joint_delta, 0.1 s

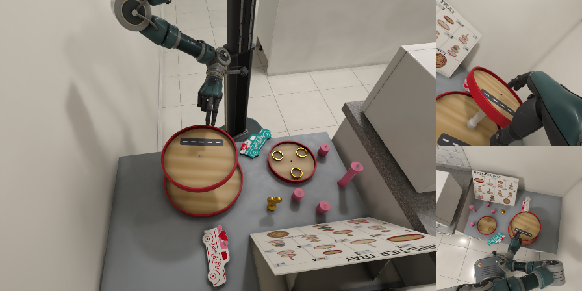R joints 7 73 -82 124 -44 -100 128, 301 -372 975, 43 -43 -79, 66 -44 60, 94, tips 15 -8 124, 23 99 126, 6 102 125, -10 40 67, -21 39 60. Torso joints 894. Base. Camera 791 -610 1579, -51 27 -81, 50 87 -3

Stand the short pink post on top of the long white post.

R541498517534541560398479t500513500i500489500m500487500r500501499l500500499 B500500500
